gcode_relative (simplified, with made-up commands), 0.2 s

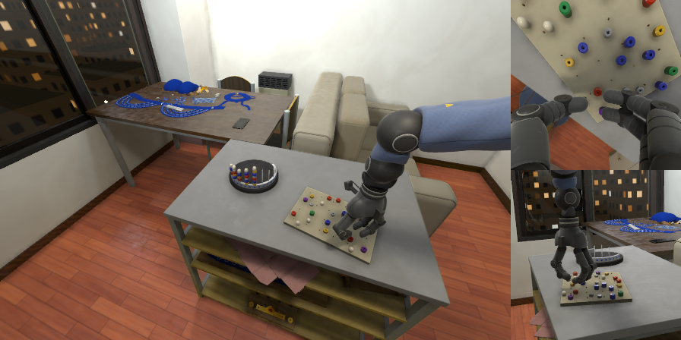R 571 -263 57, 0 -1 -100, 41 -91 1, 20, tips 0 -23 159, 15 20 160, -15 20 160. Base. Camera 141 2 624, 79 8 -61, 9 -100 0

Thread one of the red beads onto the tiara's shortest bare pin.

G91 G1 X0.1 Y0.0 Z-7.5 A0.0 B0.0 C0.0 S18.4
M100 (thumb) 0.0 1.9 -1.0
